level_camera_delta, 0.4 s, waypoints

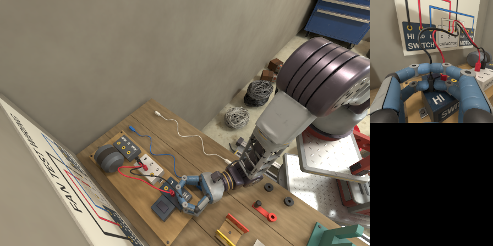R -53 574 135, -93 -7 -35, -35 2 94, 0, tips 18 -7 130, 18 4 131, -18 11 128, -18 -12 129. Base. Camera 655, -4 80 60, 100 5 0

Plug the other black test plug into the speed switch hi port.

R498501499500500500514t500489501i500513499m500506502r500495502 B500500500
